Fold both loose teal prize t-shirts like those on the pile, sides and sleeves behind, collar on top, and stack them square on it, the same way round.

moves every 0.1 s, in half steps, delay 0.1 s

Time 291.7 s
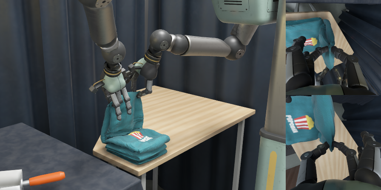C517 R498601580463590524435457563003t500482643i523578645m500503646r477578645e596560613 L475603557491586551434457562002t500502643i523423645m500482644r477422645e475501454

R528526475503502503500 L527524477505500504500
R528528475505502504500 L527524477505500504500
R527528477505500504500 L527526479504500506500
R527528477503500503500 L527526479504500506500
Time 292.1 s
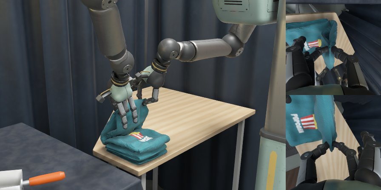C517 R503607575461588527437453562003t500482643i523578645m500503646r477578645e594558618 L480608552488584554436453560002t500502643i523423645m500482644r477422645e478503451

R529528478503500503500 L527528477505500504500
R527528479505500504500 L527528479505500504500
R527530479506500502500 L527530479503500503500
R525530478504500502500 L524528480505500504500
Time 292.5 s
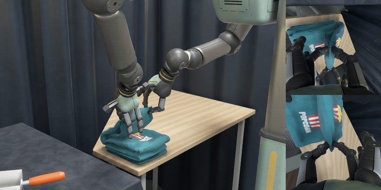C517 R509614570458586530439449560003t500482642i523578645m500503646r477578645e591556620 L485615547486582556437449559002t500502643i523423645m500482644r477422645e480506450

R524532480505500504500 L524530480504500506500
R524532480506500507500 L523530482504500506500
R523530482504500506500 L523530482506500507500
R520528485505500504500 L520526485506500507500
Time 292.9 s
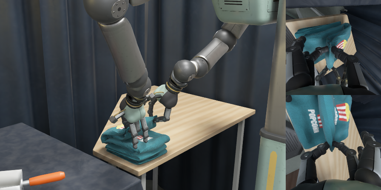C517 R513621566455583533441445558003t500482642i523578645m500503646r477578645e586554619 L490622543482579558439445557002t500502643i523423645m500482644r477422645e482511450

R518524484505500504500 L517524486505500504500
R516522487503502503500 L516520489503500503500
R513520490504500502500 L513518490503500503500
R511514494504500502500 L511512494503500503500
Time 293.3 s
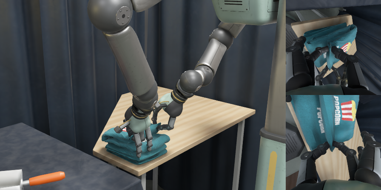C517 R516627563453581536442441557003t500482642i523578645m500503646r477578645e583553616 L493627540480577561441441555002t500502644i523423645m500482644r477422645e483515451

R506506496 L508506497
hold
hold
hold
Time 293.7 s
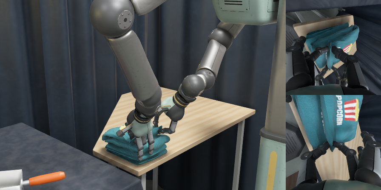C517 R517629562453580537443440556003t500482642i523578645m500503646r477578645e582553615 L494629540479576562442440555002t500502644i523423645m500482644r477422645e484516451

hold
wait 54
R505500498501500503500 L505500498
R509502495 L509502495
R509504493 L510504491501500503500
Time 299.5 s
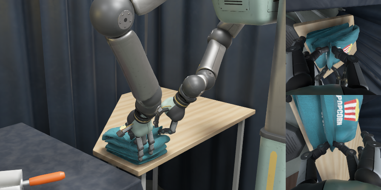C517 R518629561452579537443439556003t500482642i523578645m500503646r477578645e582553615 L494629539479576562442440555002t500502644i523423645m500482644r477422645e484517451

R512506492501500503500 L513506490503502503500
R512506492 L513504490
R510504491501500503500 L513504490501500503500
R510504491 L512504492
